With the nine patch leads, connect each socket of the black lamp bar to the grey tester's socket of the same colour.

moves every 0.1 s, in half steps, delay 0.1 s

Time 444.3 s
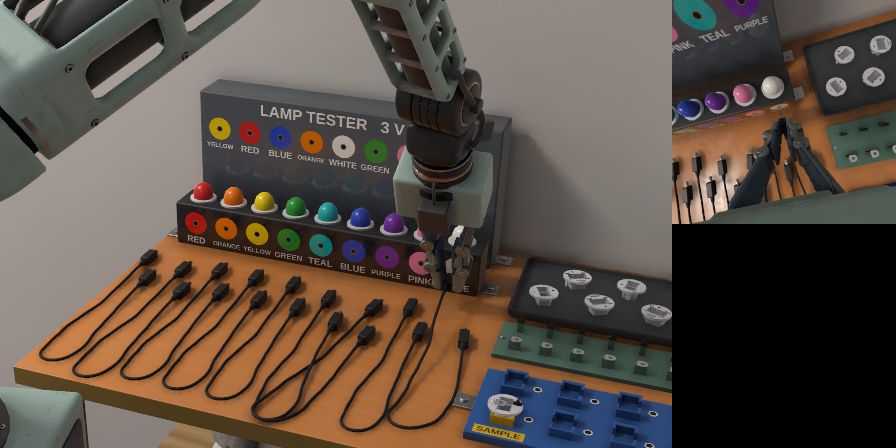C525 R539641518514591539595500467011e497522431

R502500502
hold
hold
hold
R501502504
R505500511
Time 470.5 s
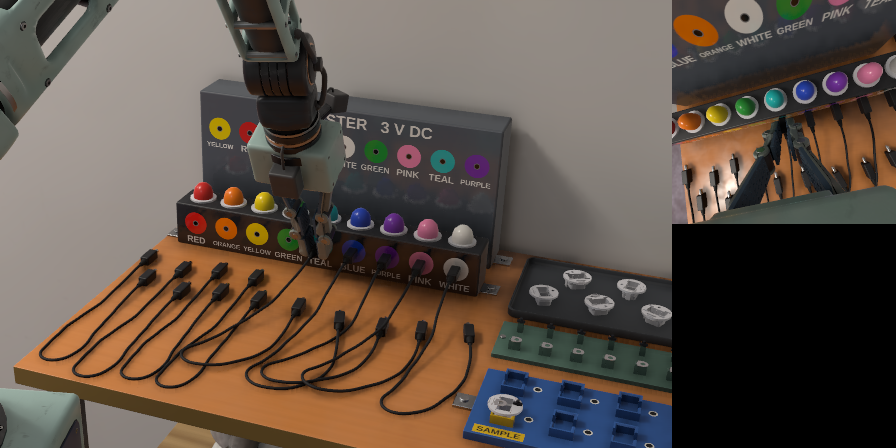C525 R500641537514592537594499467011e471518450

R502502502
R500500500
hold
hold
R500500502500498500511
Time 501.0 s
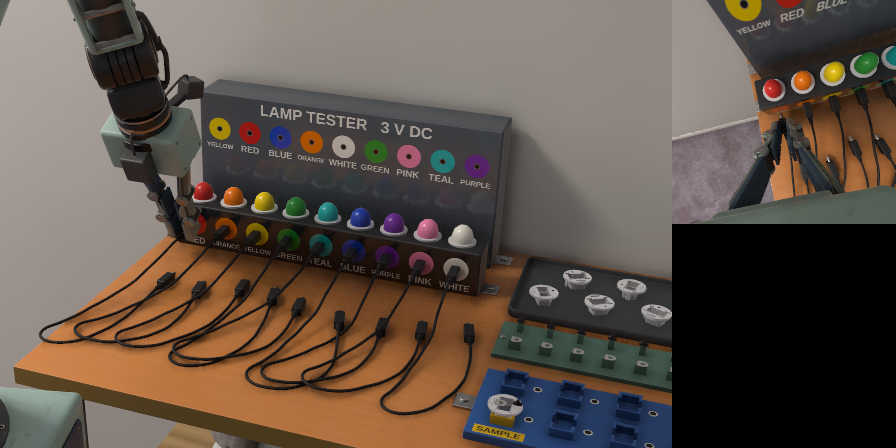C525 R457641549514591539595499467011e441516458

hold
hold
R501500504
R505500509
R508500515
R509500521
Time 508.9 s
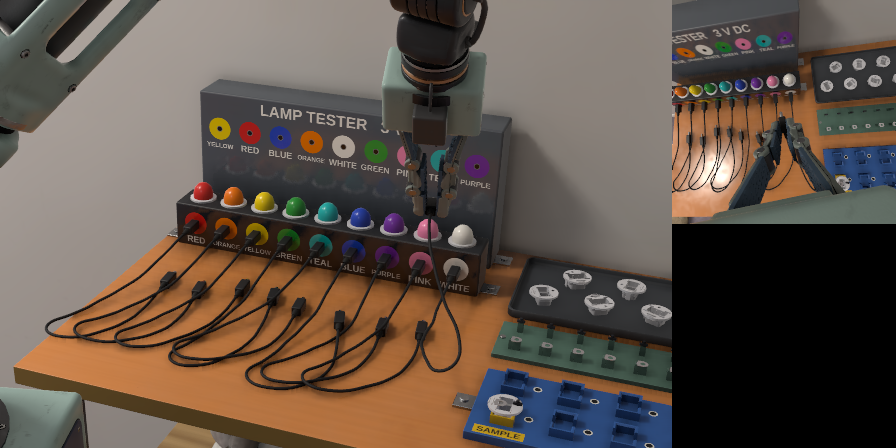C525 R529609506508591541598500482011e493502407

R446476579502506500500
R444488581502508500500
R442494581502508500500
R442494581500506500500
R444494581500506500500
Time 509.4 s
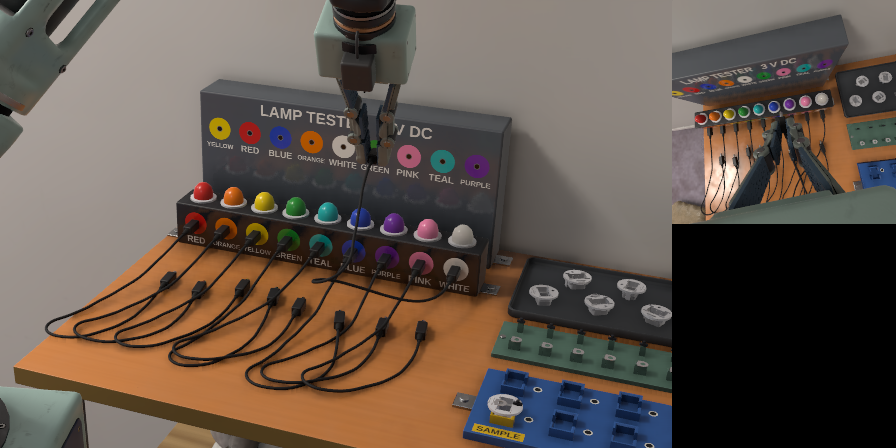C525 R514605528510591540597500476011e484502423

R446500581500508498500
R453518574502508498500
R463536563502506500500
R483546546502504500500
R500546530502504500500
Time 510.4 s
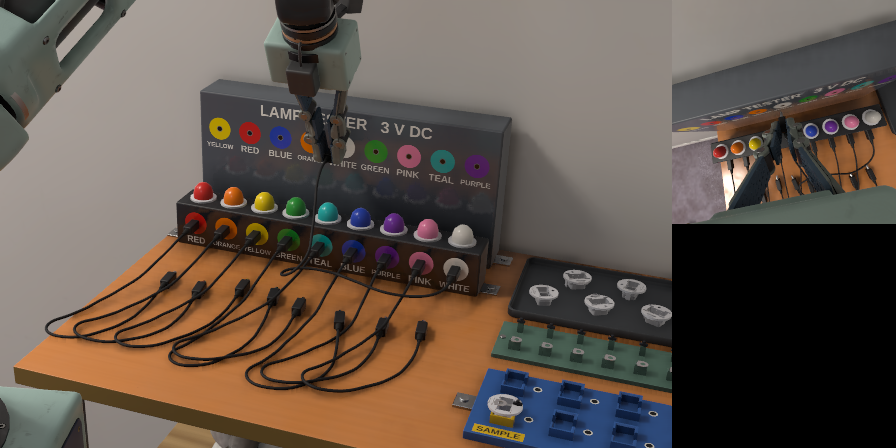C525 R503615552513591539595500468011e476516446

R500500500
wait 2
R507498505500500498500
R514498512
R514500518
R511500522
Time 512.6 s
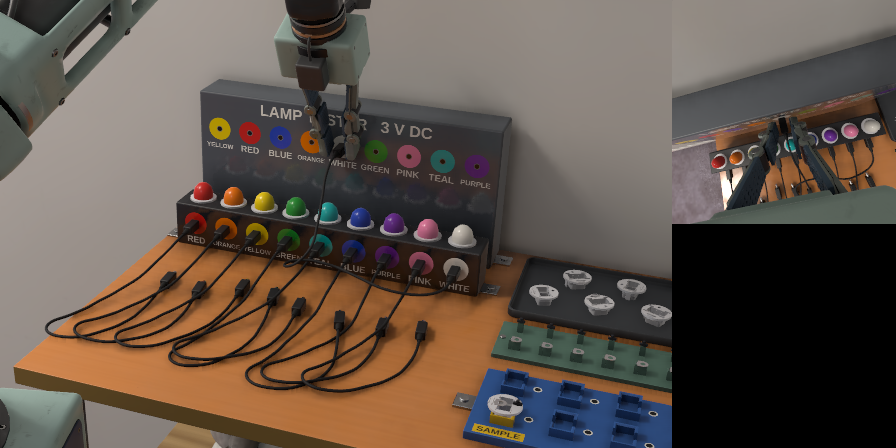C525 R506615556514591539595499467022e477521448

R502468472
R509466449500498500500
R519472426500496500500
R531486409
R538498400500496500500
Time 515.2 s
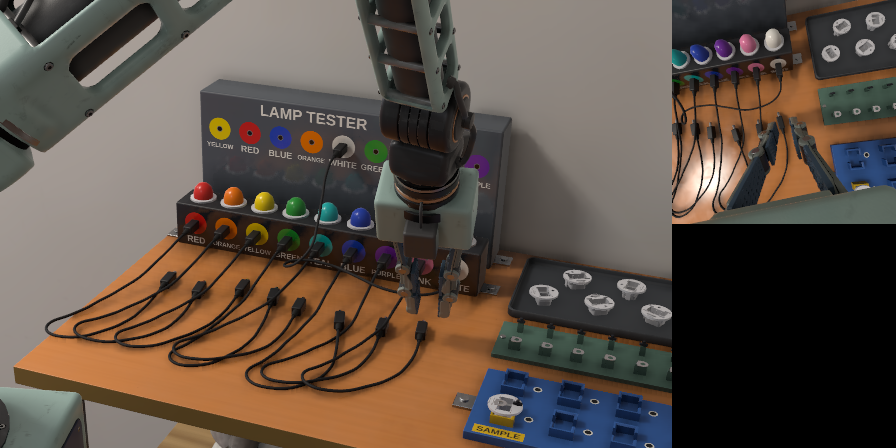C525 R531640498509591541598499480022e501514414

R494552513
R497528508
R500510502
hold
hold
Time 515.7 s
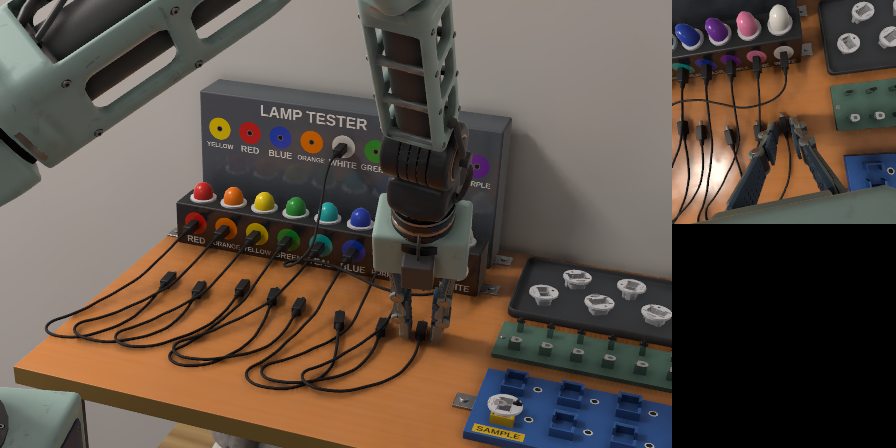C525 R530648500507591541598500482022e503519417

R500504500500500500490
R500504500500500500490
R500504500500500500480
hold
hold
hold
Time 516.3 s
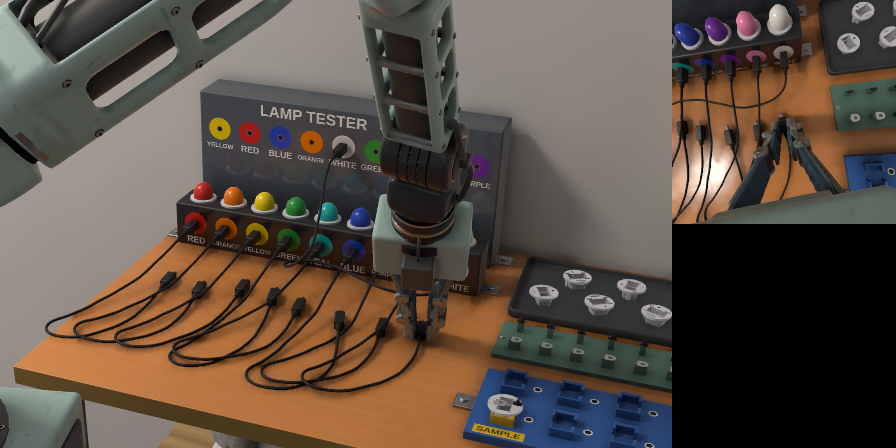C525 R530648500507591542598500482011e503519417

R499500492
R497496479
R495486463498502500500
R493470452500504500500
R492448458500504500500
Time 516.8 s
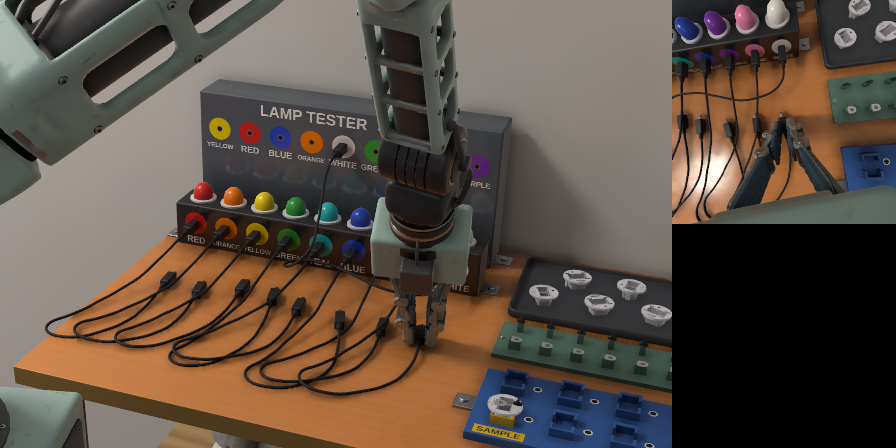C525 R529647496508591541598500482011e503516414

R495420477500504500500
R496404501498504502500
R495402523
R494410540500504500500
R492412553e471476504
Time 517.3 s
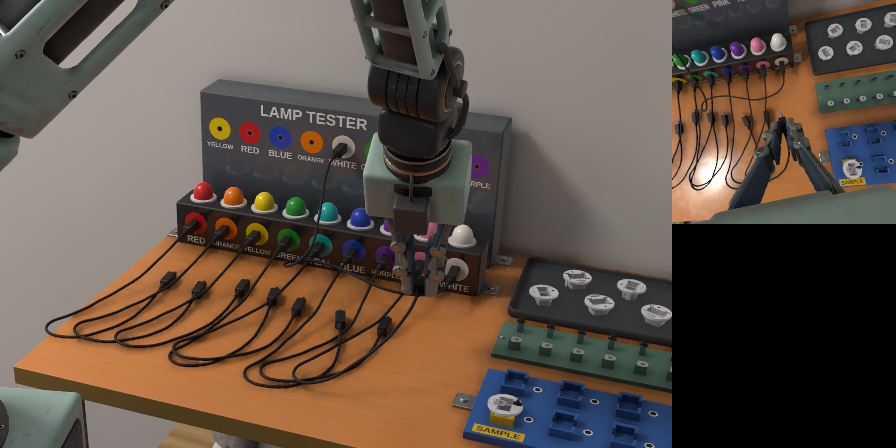C525 R527626492509591541598500478011e495503405

R489424565500504500500
R491438578500506500500
R489456589
R488470597502504500500
R490482598502506500500
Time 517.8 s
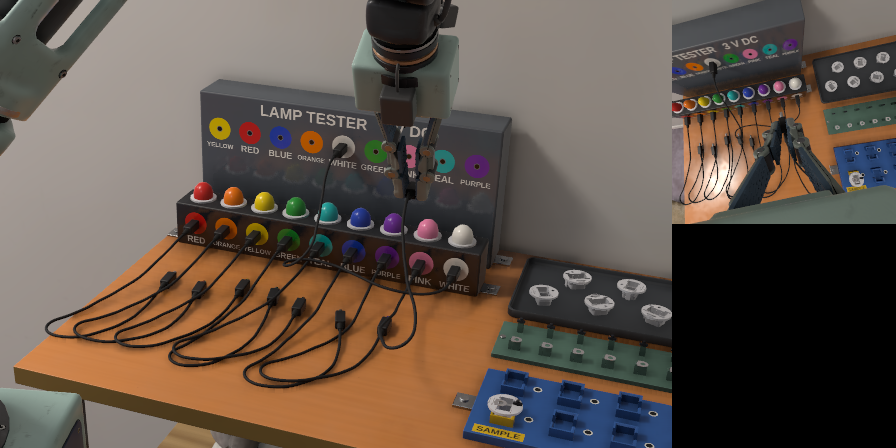C525 R525606514511591540596500474011e488502417

R488488599
R488502595502504498500
R492524586502504498500
R498540568502504498500
R504550543500504500500
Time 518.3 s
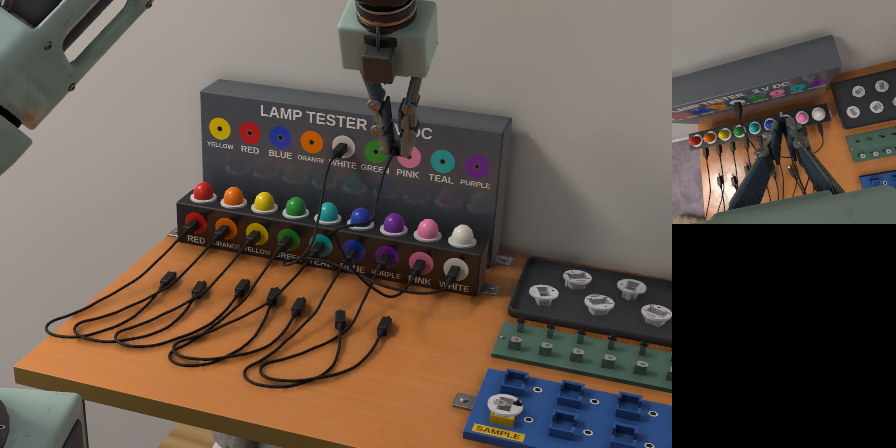C525 R523606537512591540595500470011e486511432

R507540523
R508522515502502498500
R504506513
R503502507
hold
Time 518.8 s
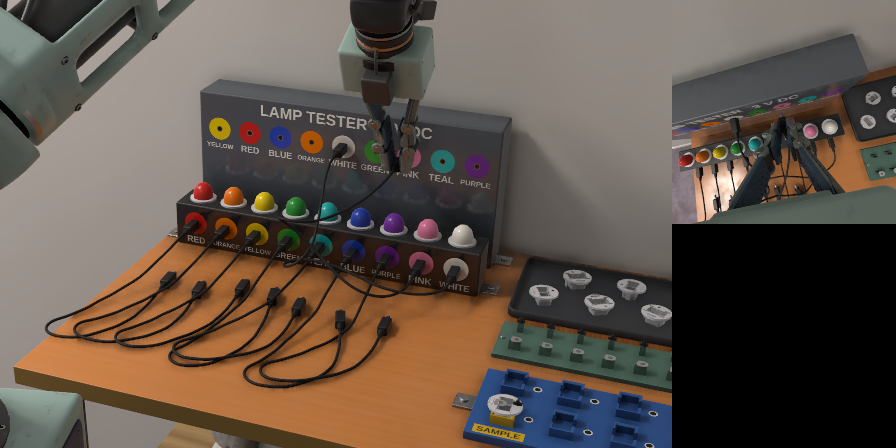C525 R524615545514591540595500468011e486520440

R502500500
hold
hold
hold
hold
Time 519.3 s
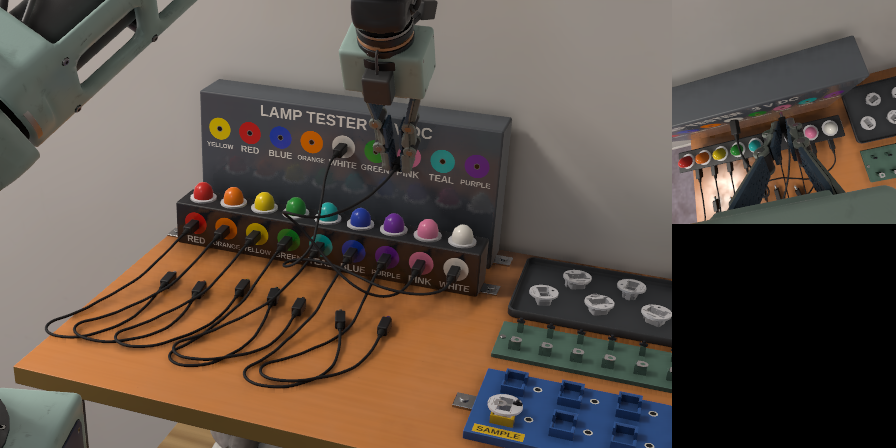C525 R524615545514591540595500468011e487520440

hold
R505500505
R511498510
R512498516
R509500521
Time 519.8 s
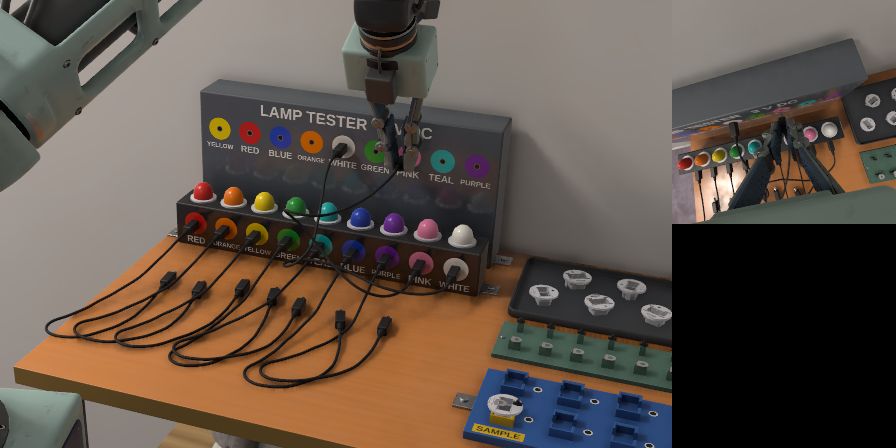C525 R526615546514591540595500468011e487521441

R508500527
R508500529
R507500523
R507500521504500499500
R503500510
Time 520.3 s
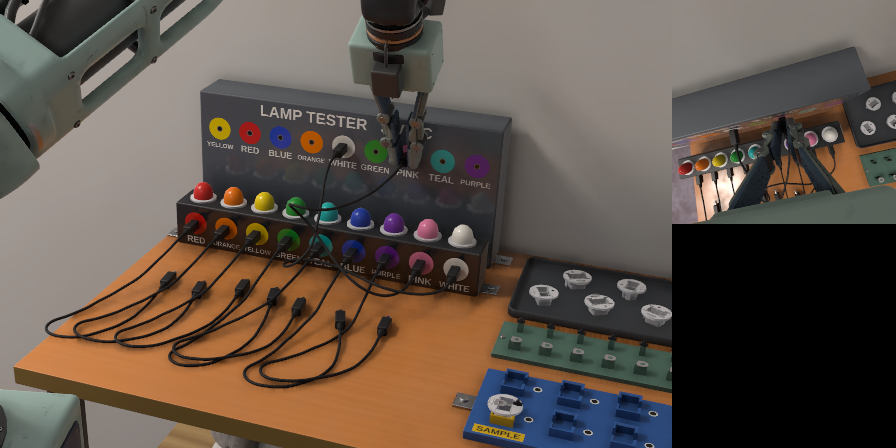C525 R527614549513592537595500467011e487527445

R500500502e508486485
R500500500
R500500500
hold
hold
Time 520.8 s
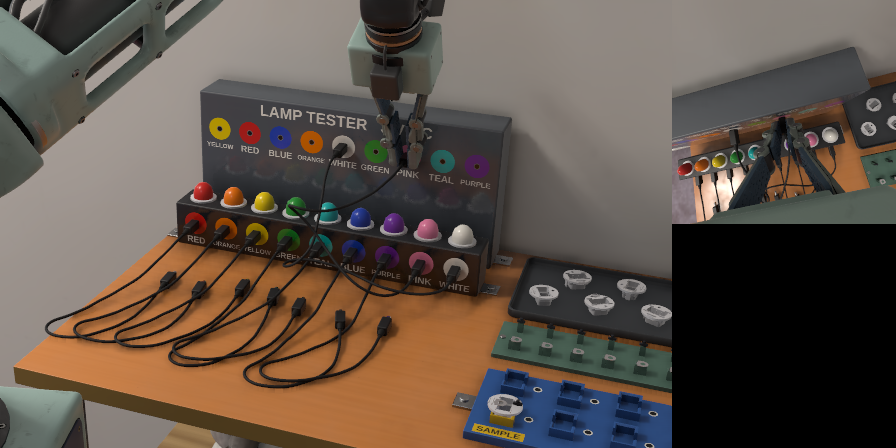C525 R527615549513591539595500468011e488525443

R500500500500500500511
hold
hold
hold
R497492493
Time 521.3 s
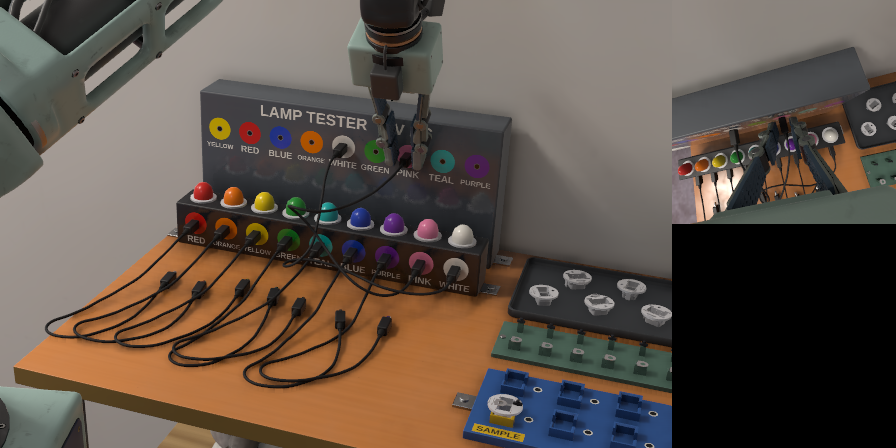C525 R527615549513591539595500468022e488525443

R495476481
R492466460500498500500
R489468436
R486478415500498500500
R482492400500498500500
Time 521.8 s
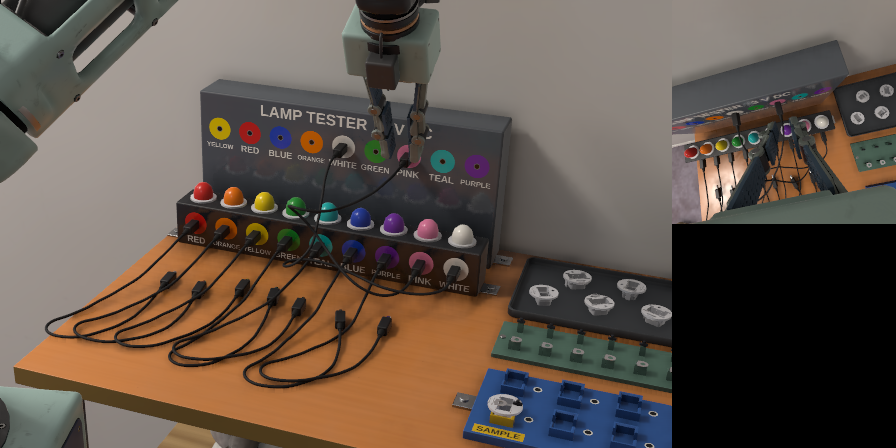C525 R525608538514591540595500468022e487515435

R481504392
R483508395500496502500
R485510393498496502500
R485512393
R485530405498498502500
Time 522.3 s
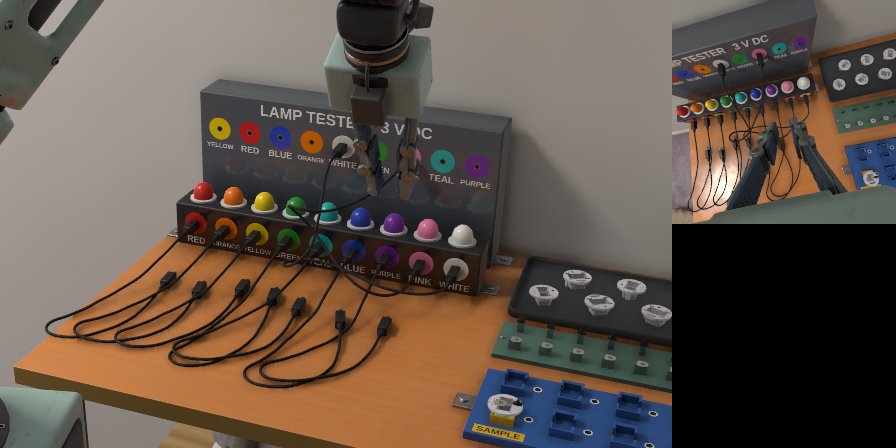C525 R519609506513591540595500470022e483495412

R491558424498496502500
R498580459
R503596494498498500500
R504590517500498500500
R505572519500498500500
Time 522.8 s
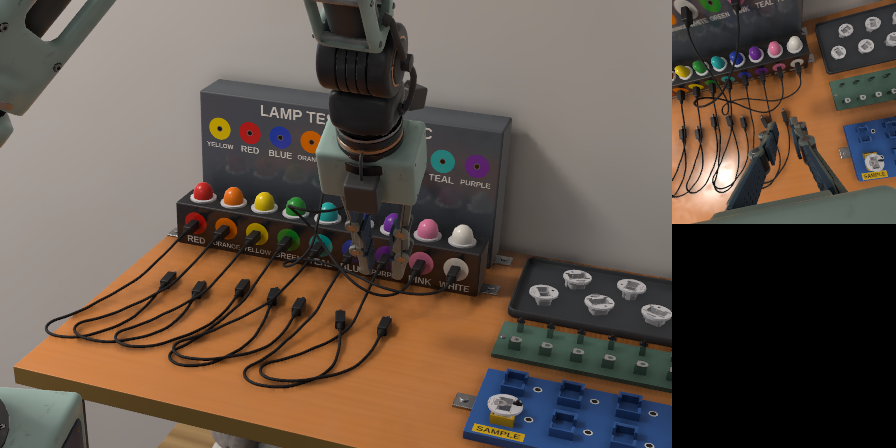C525 R518628497511591540596500473022e487498412

R506552513
R503532510
R501516506
R502506500
R500502500
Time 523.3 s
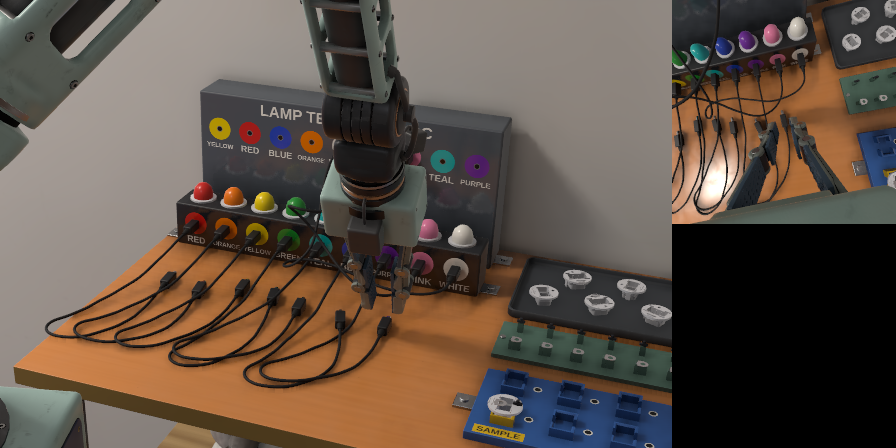C525 R519638500511591540596500473022e491506420

hold
hold
R500500500
hold
R501516506
R502544514
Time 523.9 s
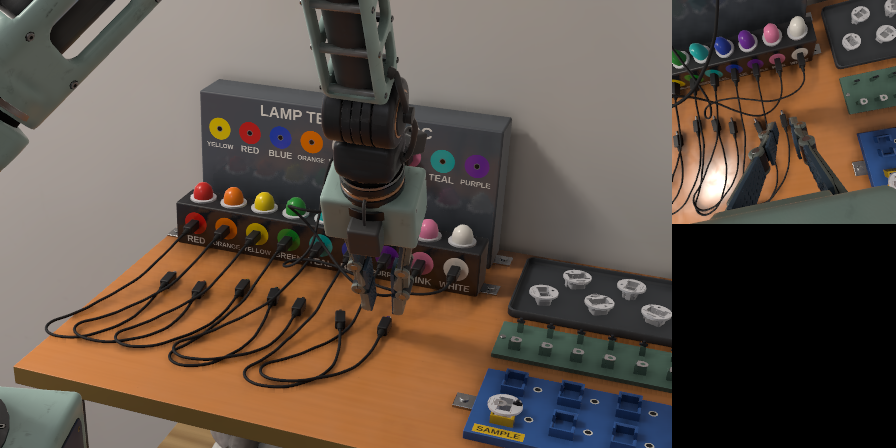C525 R519639500511591540596500473022e491506421

R501554518
R500538512498500500500
R501516504
R500506500500500500500
hold
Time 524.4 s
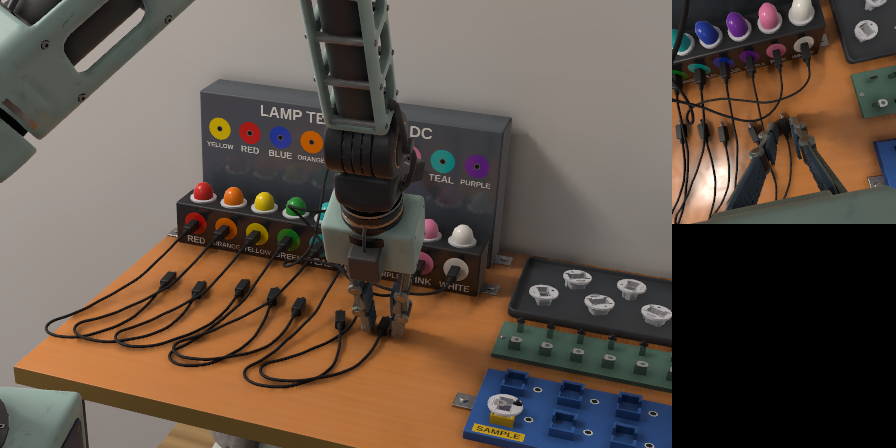C525 R519648503511591540596500473022e492513427

hold
R500504500500500500490
R500504500500500500490
R500504500500500500490
R500504500500500500484
hold
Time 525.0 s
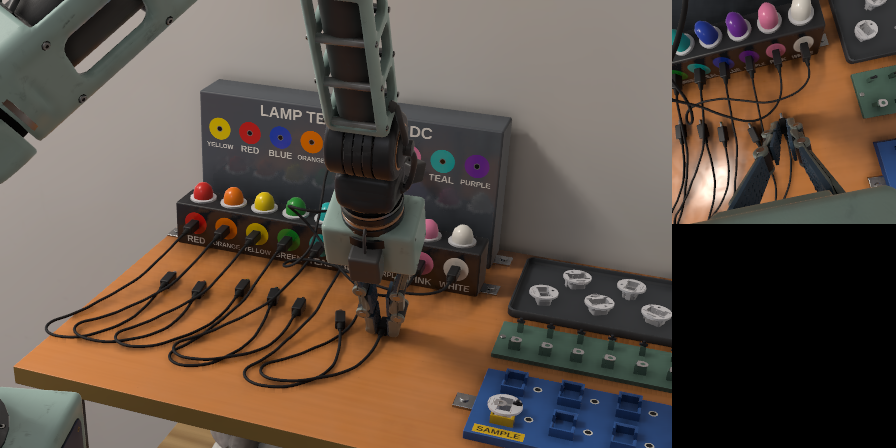C525 R519648503511591540596500473012e493513427

hold
hold
hold
R497500493
R495496481
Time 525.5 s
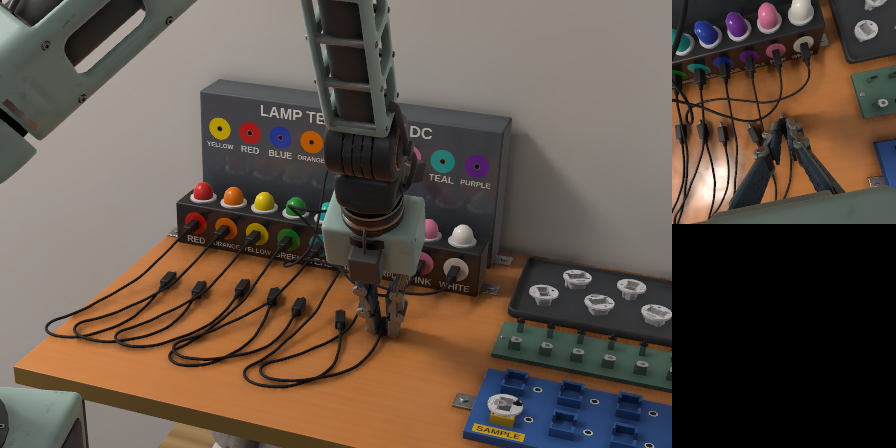C525 R519648503511591540596500473011e493513427

R491484466
R490466458
R493444467500502500500
R496420485
R504406503498502502500e486456441
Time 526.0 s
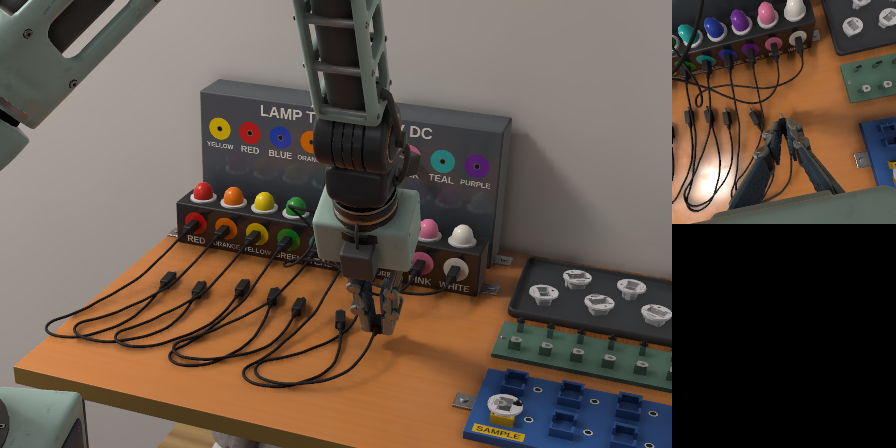C525 R517641495512591541596500473011e490505420

R510404516e491468448
R520410529500502500500e493478465
R525414540e495488481
R531426551
R540440562
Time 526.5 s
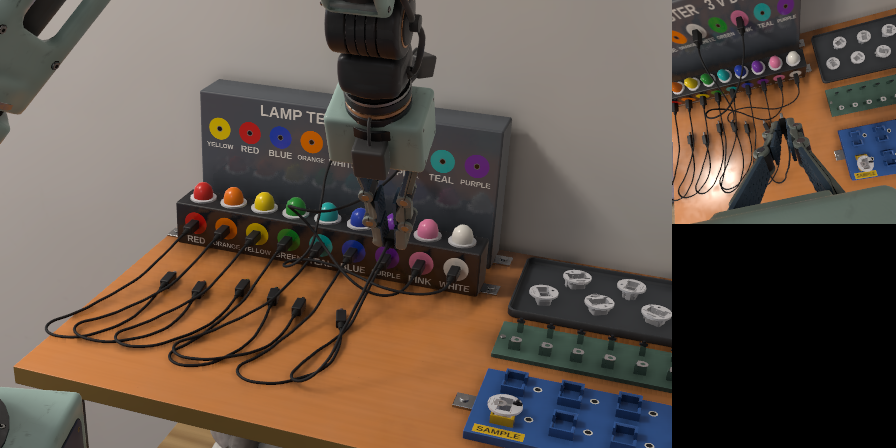C525 R521616500512591539596500471011e486497409

R546456573500502500500
R553470580
R555484581
R555492581502502498500
R552504576
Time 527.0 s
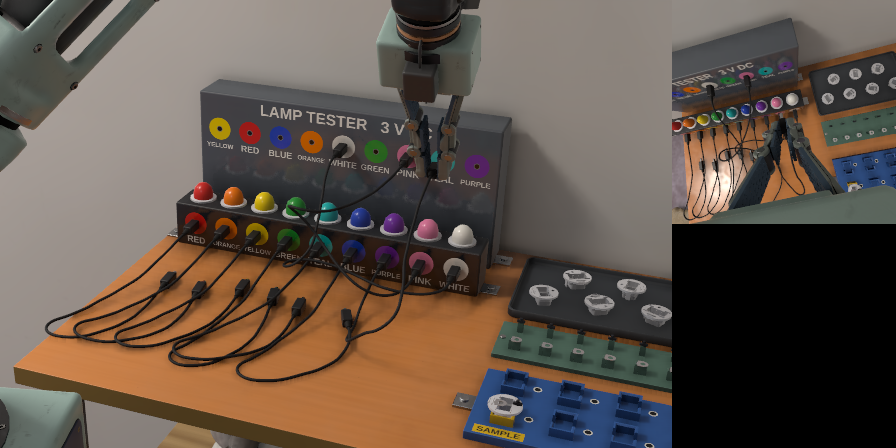C525 R534605519512592538596500470011e492507419

R547526569502504498500
R535542553
R519548537
R509536523
R508520517
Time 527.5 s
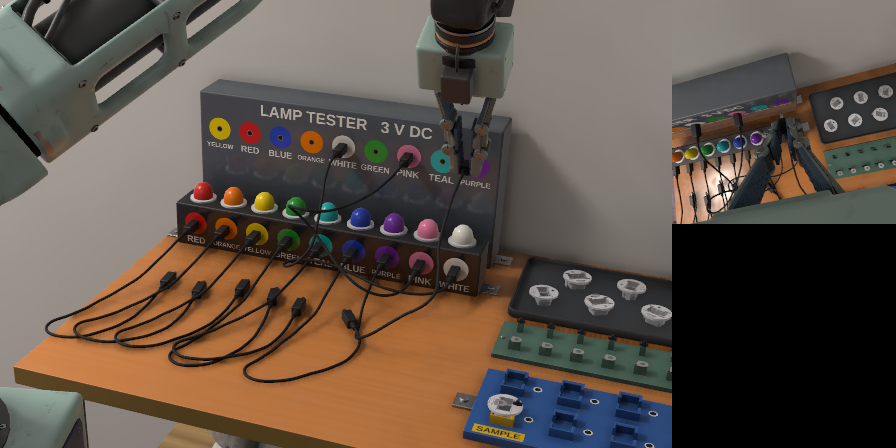C525 R544612535512591539595500469011e496524434

R506506515
hold
hold
R500498500
hold
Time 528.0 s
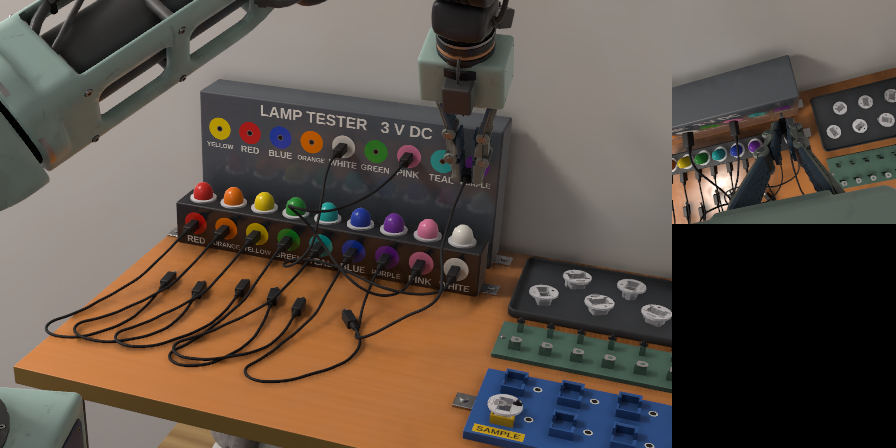C525 R545615538513591539595500468011e496528436

hold
R506498503
R509496507502502500500
R510498514
R507500519
R508500525500500498500
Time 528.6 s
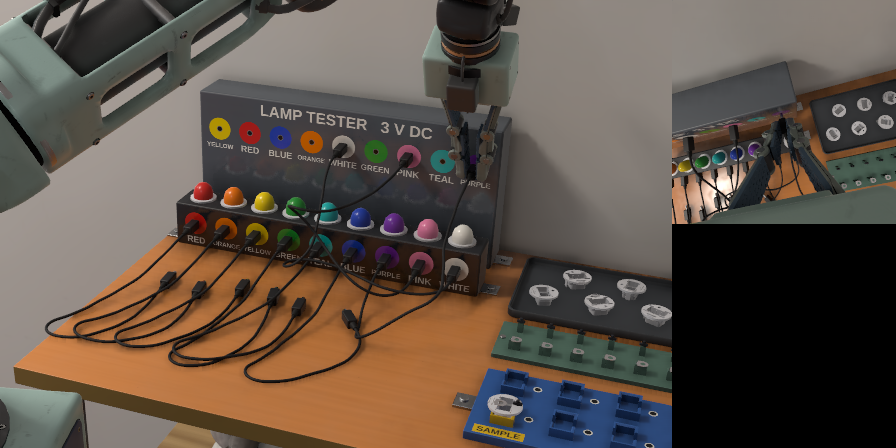C525 R547614540513591540595500468011e496530438

R510500530
R510500528
R507500519
R503500508
R500500498
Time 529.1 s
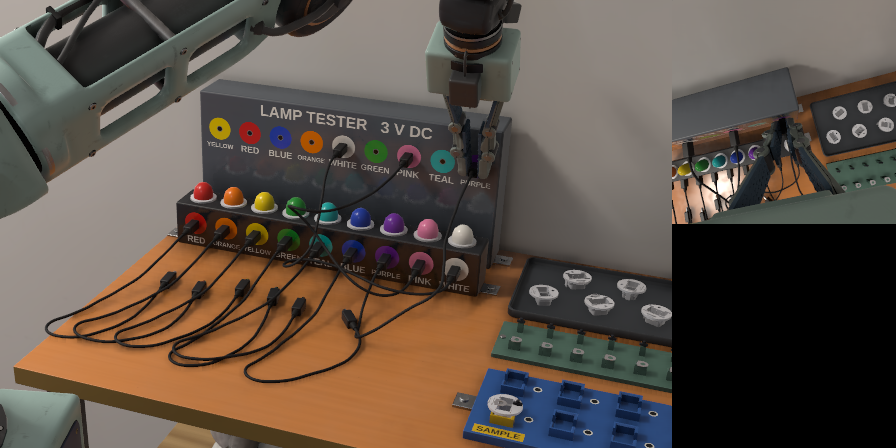C525 R548615542513592538595500468011e495534441

R499500496
hold
hold
R500498498500500500511
hold
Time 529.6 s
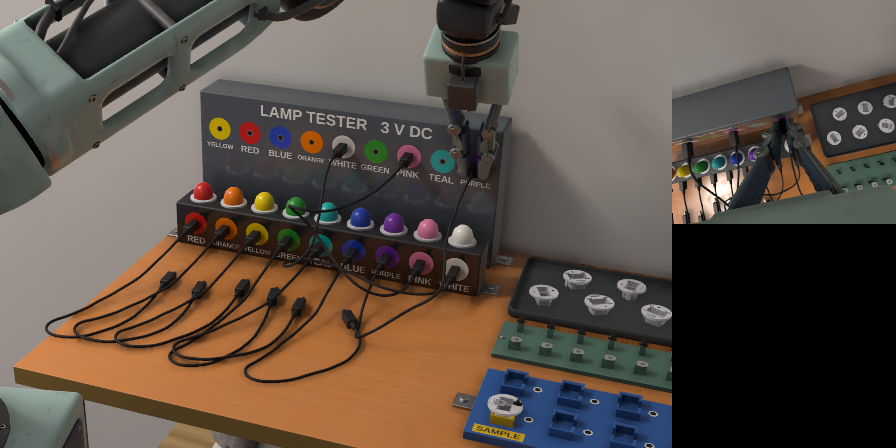C525 R548615542514591540595500467011e496532439

hold
hold
R498498498
R493486489500496500500
R489472478500490500500
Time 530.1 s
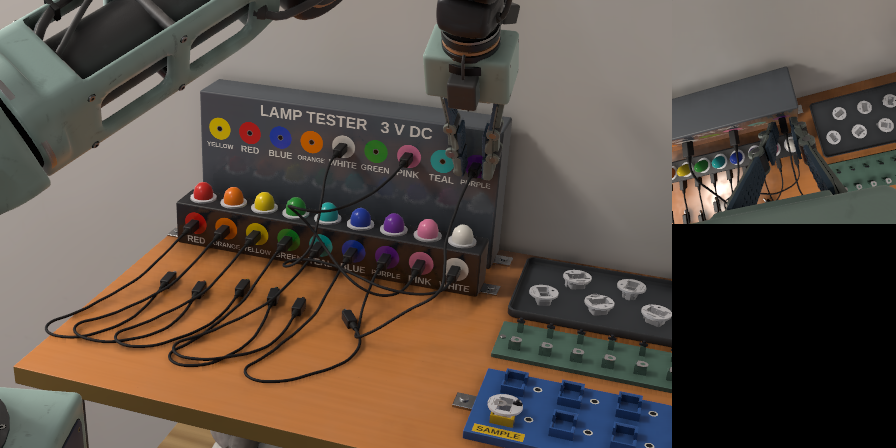C525 R547614541514591540595500467022e496531439

R475466462500486500500e511452453
R459472446500484502500
R447484434500480502500
R441496429500480502500
R436504426498478500500
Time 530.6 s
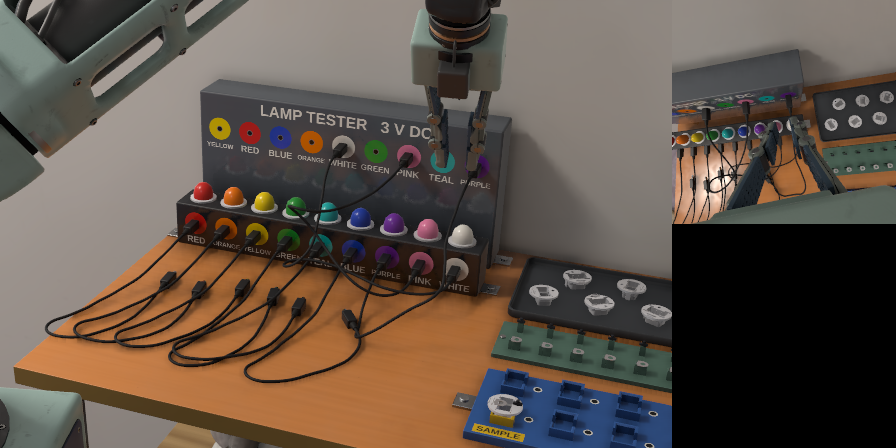C525 R539608530509591542598500480022e497517425

R438506426498478500500
R436508426498478502500
R438508426498478502500
R438514426500478502500
R443526433500478502500
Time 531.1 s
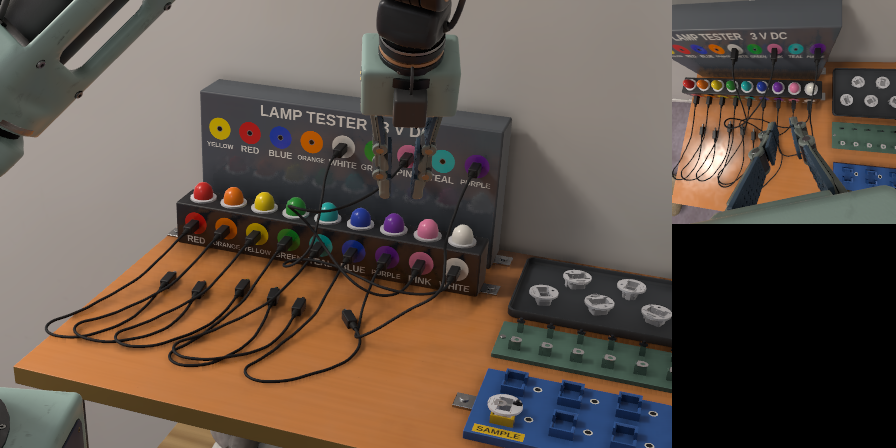C525 R521609510501591542600499500022e495503408

R454552453498478502500e522514471
R471574478498478502500e539540497
R490590501498480502500
R504588515500480502500
R505574519500484502500
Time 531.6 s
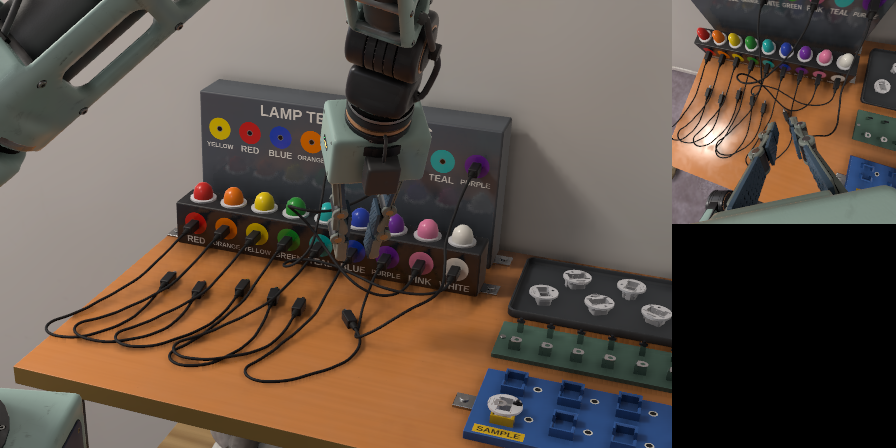C525 R511624500492591541598500520022e501508403

R506558513500488500500
R503536510500492498500
R503520507500496498500
R501510504500498500500
hold
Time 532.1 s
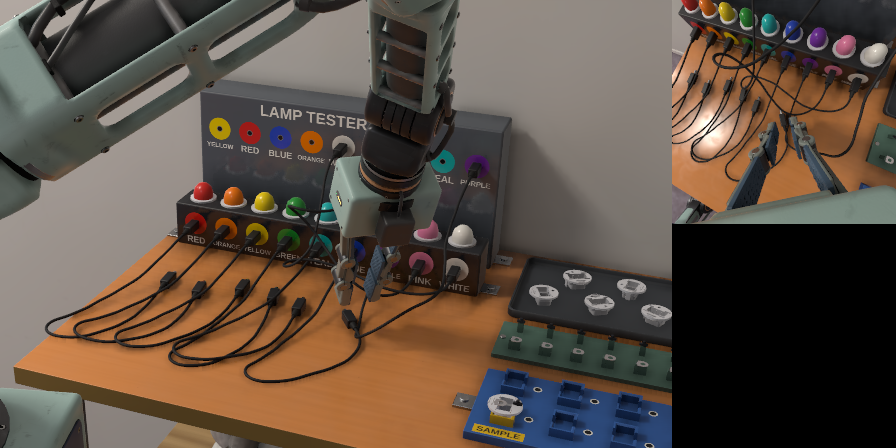C525 R512638503487591540595500531022e508521408

R500502500
hold
hold
hold
R495520507500502500496
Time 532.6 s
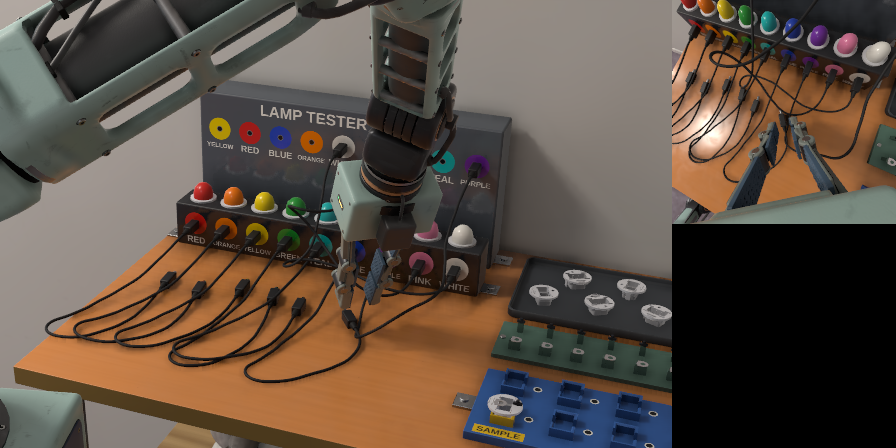C525 R512639504487591540595500531022e508521408

R490538513500504500500
R492538515
R497526508
R500514502
R500508500
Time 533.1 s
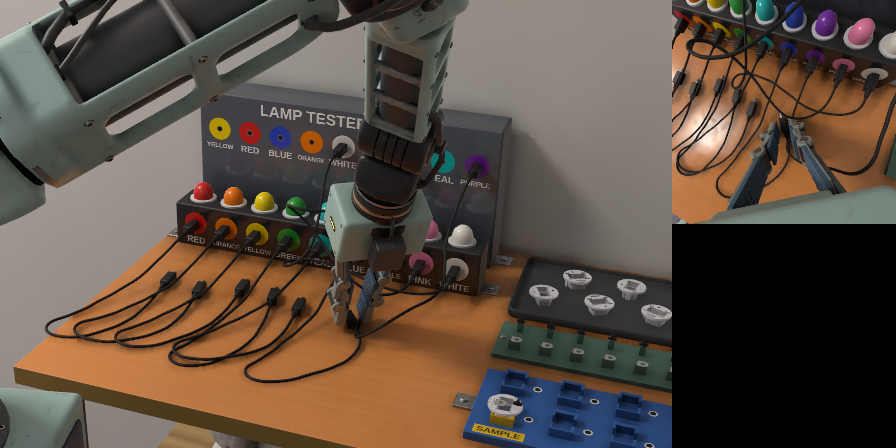C525 R511647506487591540596501529018e509525413

hold
hold
hold
R500500500500500500482
hold
hold
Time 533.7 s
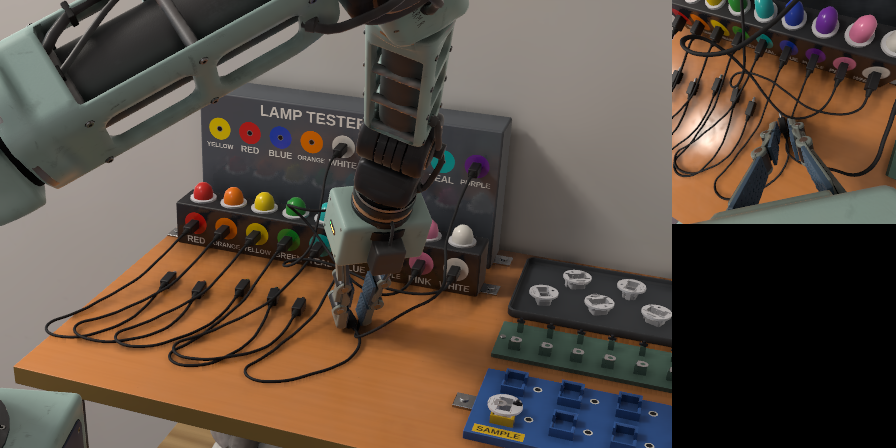C525 R511647506488591540596500529013e509526413

hold
hold
hold
R498492498500502500500
R497478495500504500500
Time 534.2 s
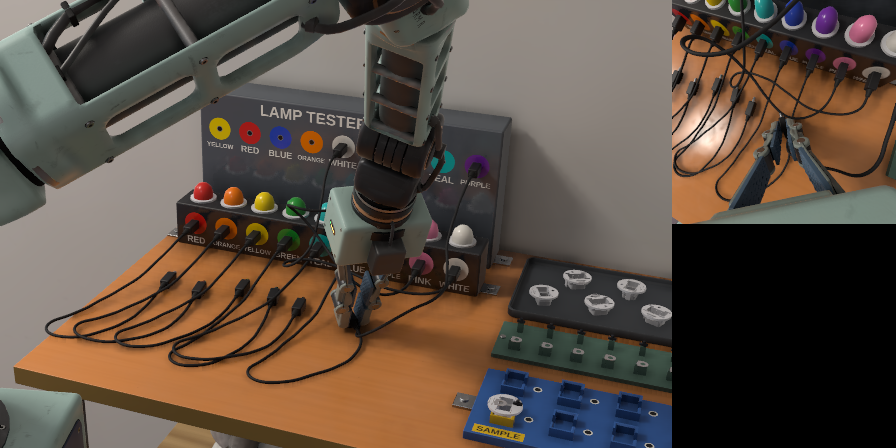C525 R511647506488591540596500529011e508525413

R495460491500508500500
R494442487500510500500
R487424490500514500500
R482408497500516500500
R474400510500518500500
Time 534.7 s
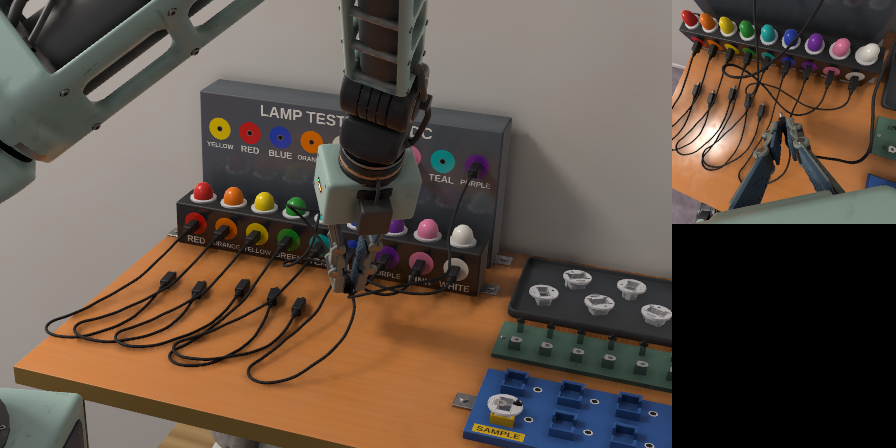C525 R508629504493591542598499518011e500509409

R470404524500518502500
R466414544498518502500e445454514
R461428561500518500500
R457446575500518500500
R453462586500518500500
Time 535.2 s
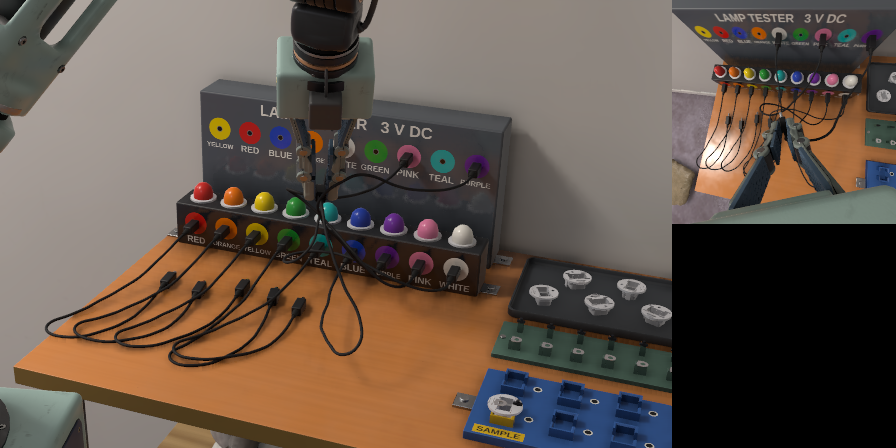C525 R500609515499591542600500502011e487498412

R453476590500518500500
R453486592502518500500
R452488594502518500500
R452490596502520500500
R451498592502518500500
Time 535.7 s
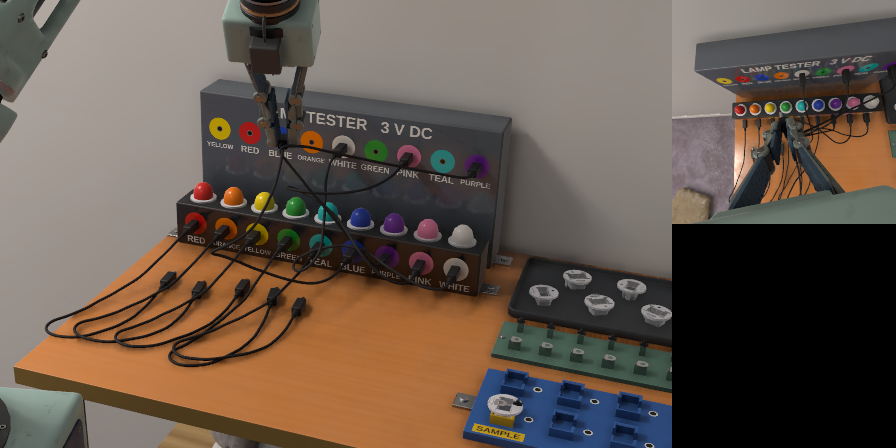C525 R489604539507591540599500484011e474501431

R447512589504518501500
R451526574506514503500e473546559
R486546540502512500500
R511542520502508500500
R507518507
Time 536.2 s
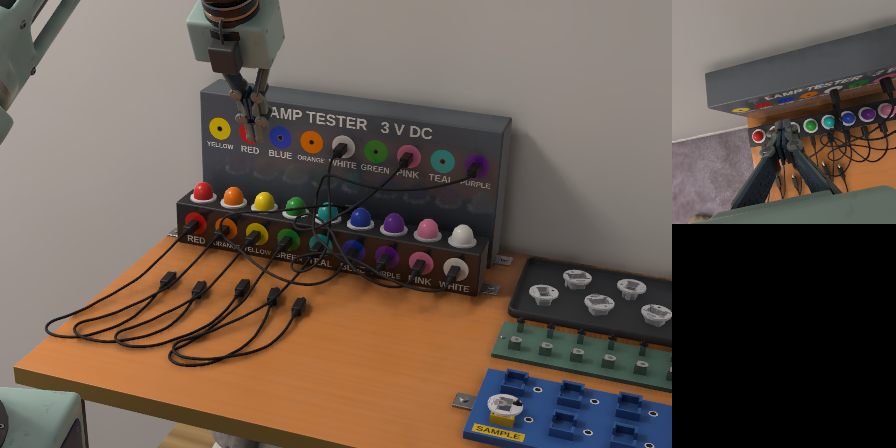C525 R481612557512591539596500470000e465512449

hold
hold
hold
R500500500
hold
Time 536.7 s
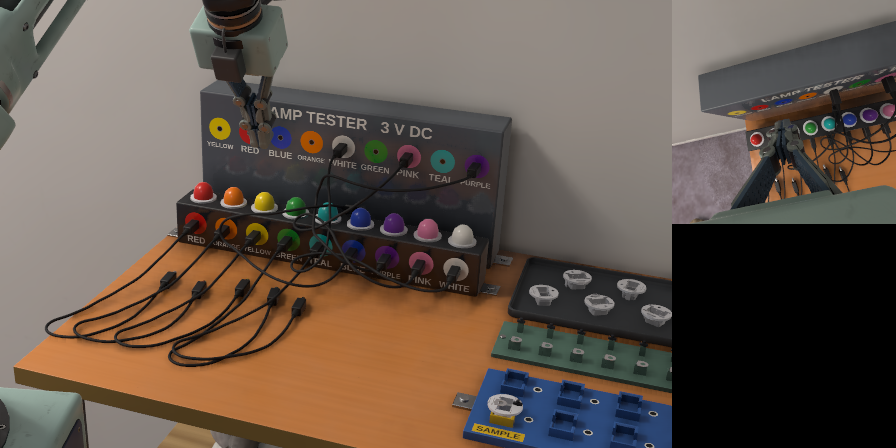C525 R482613557513591540595500470000e465513450

hold
hold
R499500494500506500524
R500500486500514500500
R499500480500522500500
R500500474500528500500
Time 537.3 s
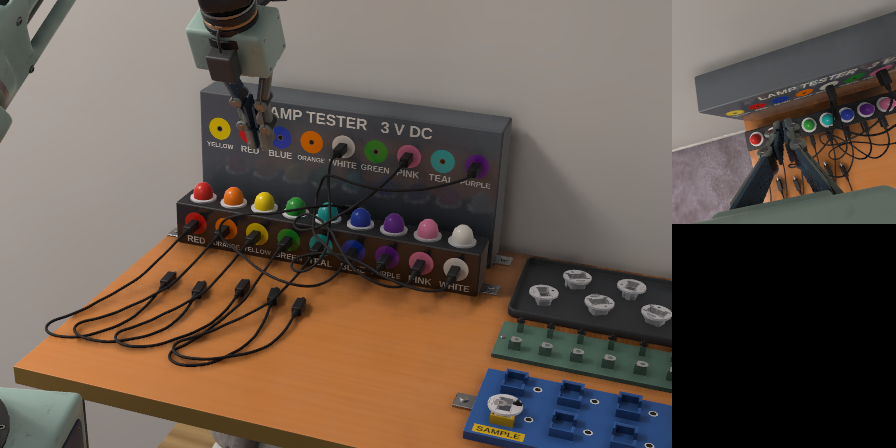C525 R482613555515591539593500463009e464512449

R500502470500532500500
R501504468498534500500
R501504466498536500500
R503504466500536500500
R505506466500536500500
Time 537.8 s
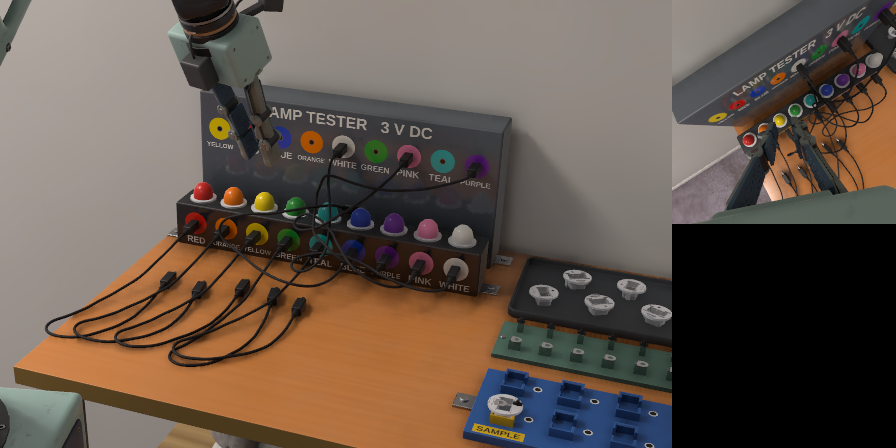C525 R482614547527591532577500436024e454507449

R505510468498536500500
R504510470498534500500
R506510473500532500500
R507510477500528500500
R505510482498522500500
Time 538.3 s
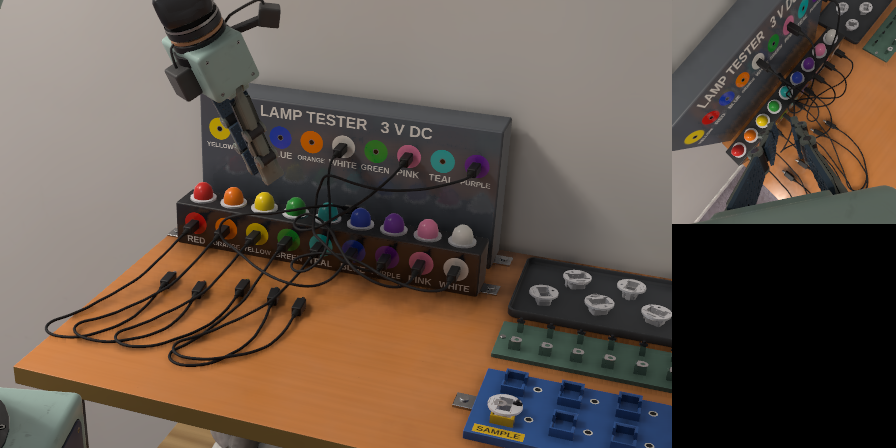C525 R483616539536591522553500415024e445505450

R504508488498514498500
R503504492500508500500
R501502496500504500500
hold
hold
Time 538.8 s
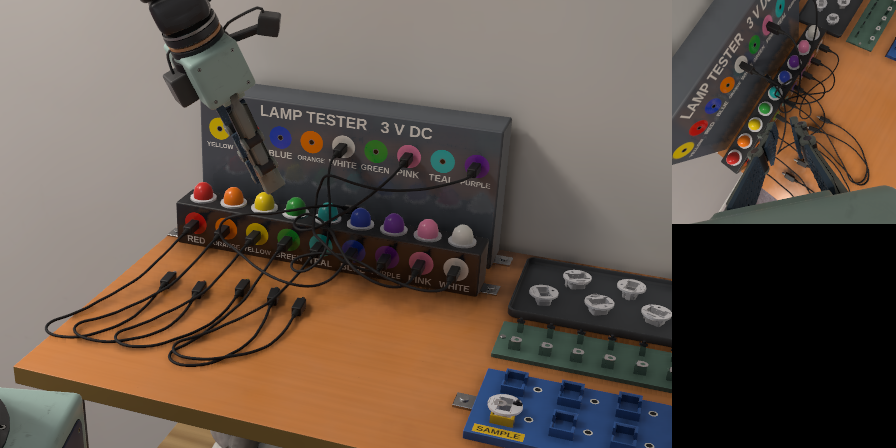C525 R484617536538591518544499410024e443506451

hold
R504518501500506500497
R508536503500514500497
R511548506498518500497
R511548506500518500500
